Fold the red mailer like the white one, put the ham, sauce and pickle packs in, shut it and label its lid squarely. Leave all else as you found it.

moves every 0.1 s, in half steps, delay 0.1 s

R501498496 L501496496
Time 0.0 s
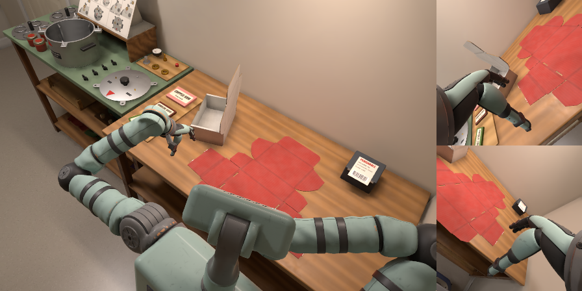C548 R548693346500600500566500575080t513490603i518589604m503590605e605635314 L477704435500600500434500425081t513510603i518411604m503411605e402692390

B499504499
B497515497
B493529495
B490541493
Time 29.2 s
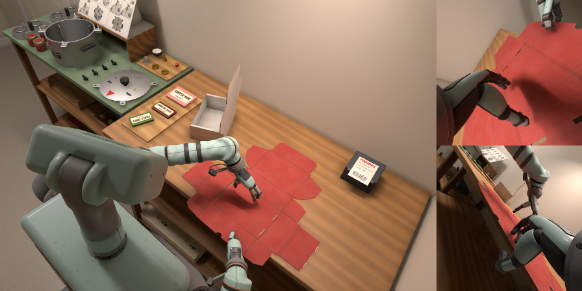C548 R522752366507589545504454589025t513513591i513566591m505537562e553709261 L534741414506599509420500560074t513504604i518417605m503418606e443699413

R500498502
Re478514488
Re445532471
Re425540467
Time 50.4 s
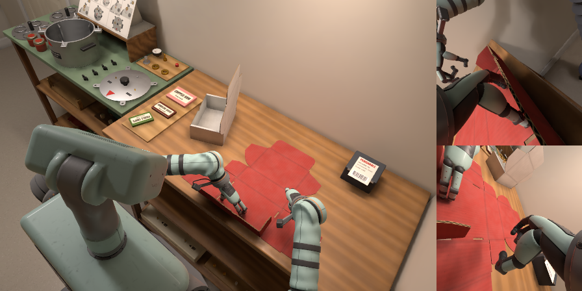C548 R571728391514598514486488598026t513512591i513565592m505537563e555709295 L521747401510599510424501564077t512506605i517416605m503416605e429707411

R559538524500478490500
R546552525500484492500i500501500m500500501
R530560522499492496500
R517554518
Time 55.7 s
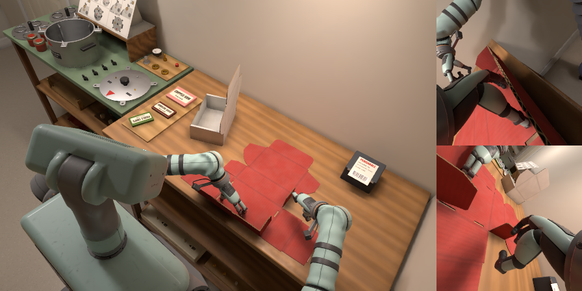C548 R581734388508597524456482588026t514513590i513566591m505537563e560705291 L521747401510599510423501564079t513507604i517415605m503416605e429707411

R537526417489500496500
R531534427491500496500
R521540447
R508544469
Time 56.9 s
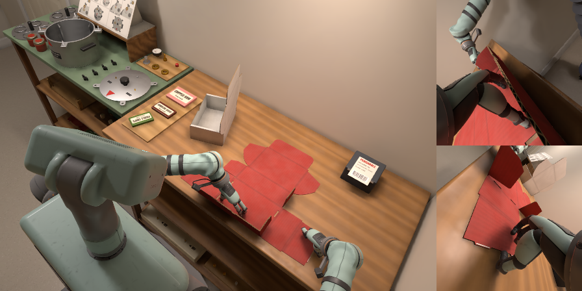C548 R587750369511598517456489589026t512512590i513566591m505537563e557709280 L521747401510599510423502564079t513507604i517416605m503416605e429707411

R496484501526500513500t503501500
R495478503528500514500t503502500
R493468505530500514500
R491462506529500516500t504503499
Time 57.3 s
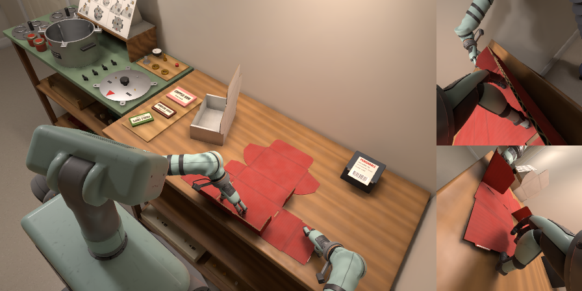C548 R587747369503594533457472586028t512511591i513566591m505537563e555711279 L522747401510599510424502564079t513507604i517416605m503416605e429707411

R486458509529500516500t504504499
R479456514528500514500t504505498
R477458516526500513500t504505498
R474462519522500510500
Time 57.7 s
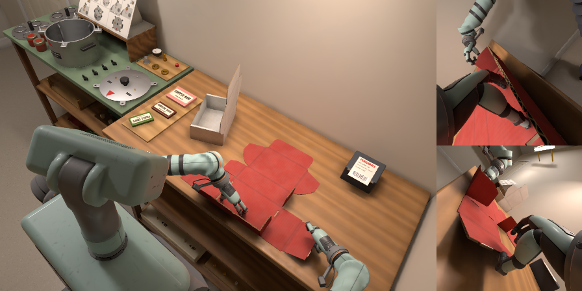C548 R584737371492584554462447576026t512512591i513566591m505537563e551714277 L522747401510599509423502564079t513508604i517416605m503416605e429707411

R473470523513502507500t505503499
R473474523
R478470518
R481466513t500500501
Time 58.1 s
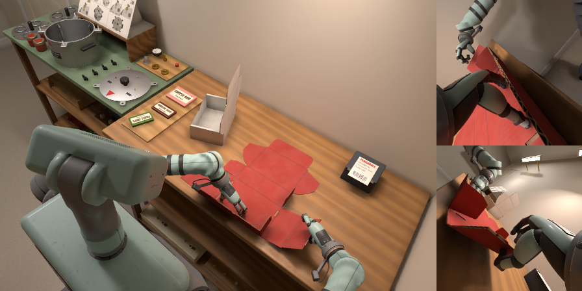C548 R580731375489579560464440572023t516515589i513566591m505537563e549715278 L522747401510599510423502564079t513507604i517416605m503416605e429707411

R490476508
Rt499499501
Rt498499500
hold
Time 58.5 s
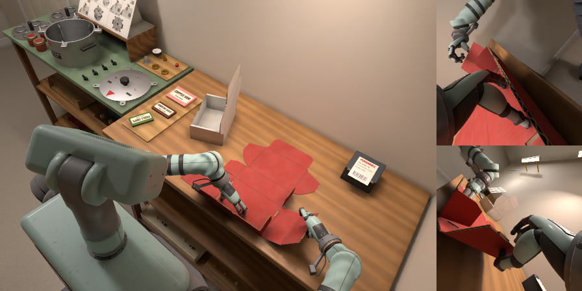C548 R577727377489579561464440572024t516514590i513566591m505537563e550715278 L522747401510599510423502564079t513507604i517416605m503416605e429707411

Rt498499500
R498498500t498500500
Rt498500500 L500498500500500500500
R500498500
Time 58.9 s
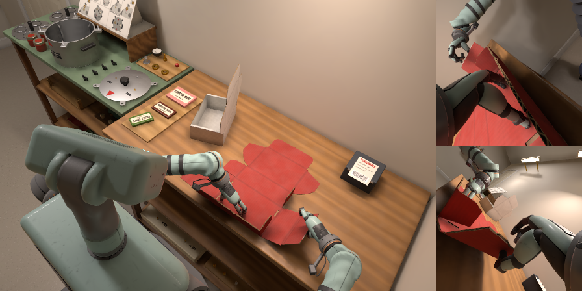C548 R577727377489579561464440572025t514513590i513566591m505537563e550715277 L522747401510599510423502564079t513507604i517416605m503416605e429707411

Rt499500500
hold
hold
L496496499
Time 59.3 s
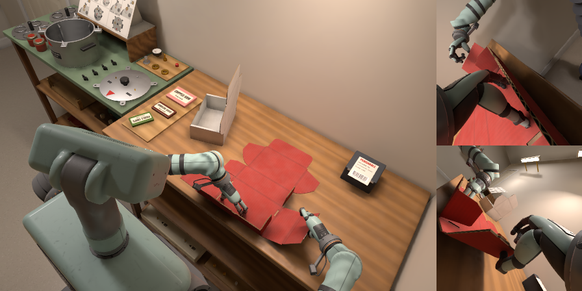C548 R577727377489579561464440572025t512513591i513566591m505537563e550715277 L522746401510599510423502564078t513507604i518416605m503416605e429707411

hold
Rt501500500
hold
R496494501
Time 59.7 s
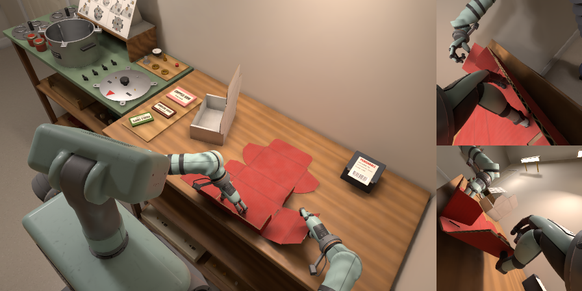C548 R577727377489579561464440572025t512513591i513566591m505537563e550715277 L522746401510599510423502564077t513506605i518416605m503416605e429707411

R486480509 Lt500501500i500499500m500499501
R474466519500498500500t501500499 Lt500503499i500497499m500496500
R471466521 Lt500505499i500495499m500495500
R476472518t502500500
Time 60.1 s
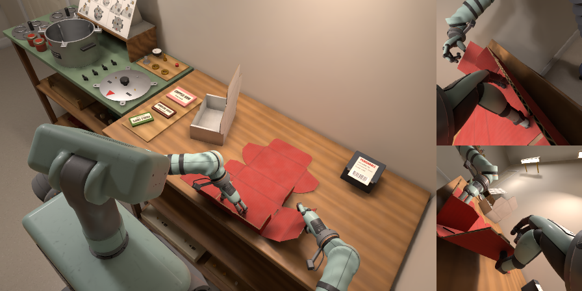C548 R574722379489579560464440571025t513513590i513566591m505537563e550714278 L522746401510599510423502564081t513507604i518414605m503414605e429707411

R479478514 Li500497499m501497500
R484484509t502500500 Li499500500
R501490496 Lm501498500
R518494483t502500500 Li500499500
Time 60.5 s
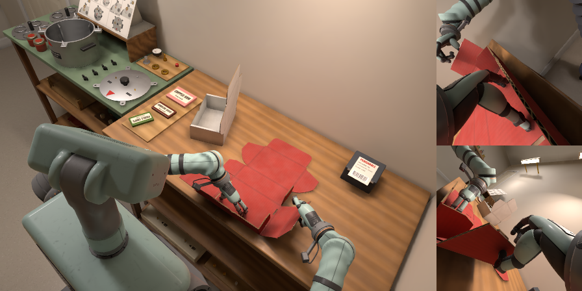C548 R571718382489579560464440571026t515513590i513566591m505537563e551714279 L522746401510599510423502564081t513511603i517411604m504410605e429707411

R530494473
R536492470
R534490472 L496500499502496502500
R525490476t500501499 L494496501504494503500
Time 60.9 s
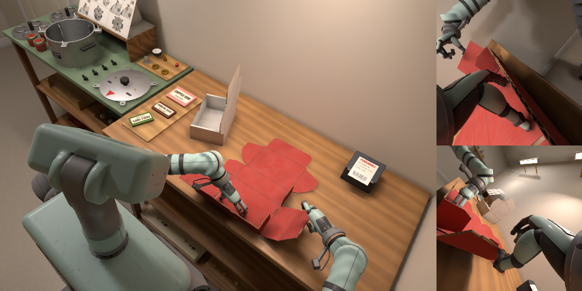C548 R578718377488579561464440571026t517512591i513566591m505537563e553712276 L522746401510599510423501564081t513511603i518411604m504409605e429707411

R513492486t497501500 L496472501502496502500m500501500
Rt497500500 L496448499
L496460499
hold
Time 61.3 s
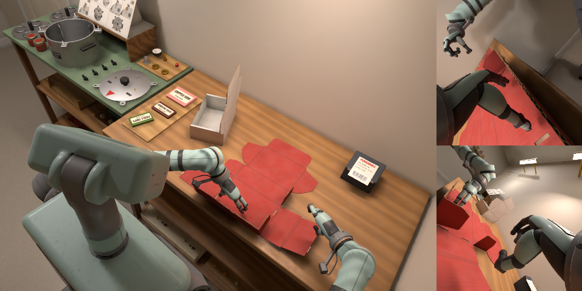C548 R581717374489579561464440571025t514513590i513566591m505537563e555711275 L521739402508599511421499562081t513511603i518411604m504410605e429704414

Rt499500500
hold
hold
hold
R496496499
hold
R496496499
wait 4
